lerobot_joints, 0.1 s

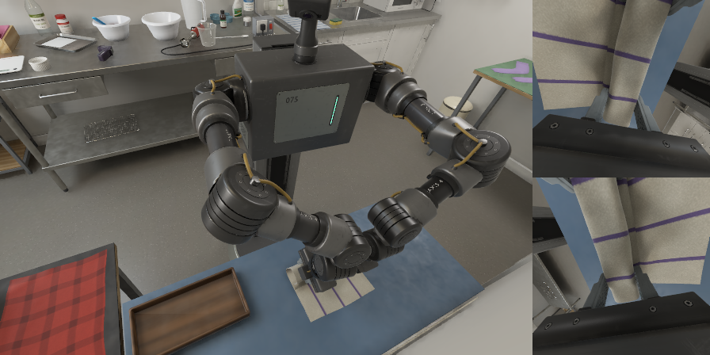R joints 98 8 -121 93 -63 26 78, 442 -102 45, -34 -4 -94, 93 9 -35, 44. L joints 93 3 -112 89 -68 23 92, 429 28 45, -35 -3 -94, -93 -9 35, 44. Torso joints 731. Base. Camera 704 -333 772, -65 24 -73, 31 95 3
{"right_j1.pos": 97.9, "right_j2.pos": 7.6, "right_j3.pos": -121.5, "right_j4.pos": 93.5, "right_j5.pos": -63.2, "right_j6.pos": 25.9, "right_j7.pos": 78.5, "right_grip.pos": 40, "left_j1.pos": 92.6, "left_j2.pos": 2.6, "left_j3.pos": -111.9, "left_j4.pos": 89.0, "left_j5.pos": -67.5, "left_j6.pos": 23.4, "left_j7.pos": 92.3, "left_grip.pos": 40, "t1.pos": 730.6, "forward.pos": 0.0, "left.pos": 0.0, "turn_left.pos": 0.0}

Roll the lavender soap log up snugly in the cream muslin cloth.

{"right_j1.pos": 95.1, "right_j2.pos": 5.5, "right_j3.pos": -123.3, "right_j4.pos": 88.0, "right_j5.pos": -66.0, "right_j6.pos": 38.8, "right_j7.pos": 73.5, "right_grip.pos": 31, "left_j1.pos": 89.5, "left_j2.pos": 1.8, "left_j3.pos": -112.4, "left_j4.pos": 84.1, "left_j5.pos": -68.7, "left_j6.pos": 35.3, "left_j7.pos": 88.0, "left_grip.pos": 31, "t1.pos": 730.1, "forward.pos": 0.0, "left.pos": 0.0, "turn_left.pos": 0.0}
